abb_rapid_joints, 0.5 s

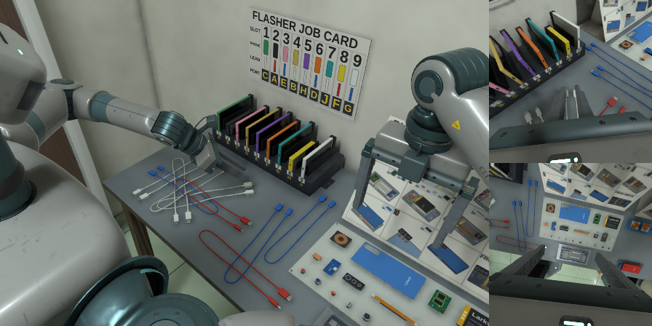R joints 91 57 -62 118 -75 115 -116, 490 -325 287, 0 0 -100, 0 -100 0, 128. L joints 69 49 -84 129 40 -60 52, 598 115 76, 56 -40 -72, -58 -81 0, 23. Torso joints 662. Base. Camera 12 -391 756, 59 50 -64, 64 -77 -1
T_ROB_R: MoveAbsJ [91.0,57.0,-61.8,117.9,-75.0,115.1,-115.6], vmax, fine, tool0;
T_ROB_R: g_MoveTo 128.0;
T_ROB_L: MoveAbsJ [69.2,49.5,-84.4,129.1,39.8,-60.1,52.3], vmax, fine, tool0;
T_ROB_L: g_MoveTo 22.9;
Set_torso [661.7];
Set_base [0.0,0.0,0.0];

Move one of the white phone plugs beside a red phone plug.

T_ROB_R: MoveAbsJ [91.1,57.0,-61.7,117.9,-74.9,115.2,-115.6], vmax, fine, tool0;
T_ROB_L: MoveAbsJ [66.6,48.4,-87.0,126.1,35.6,-54.2,50.2], vmax, fine, tool0;
T_ROB_L: g_MoveTo 19.9;
Set_base [0.1,-0.2,0.0];
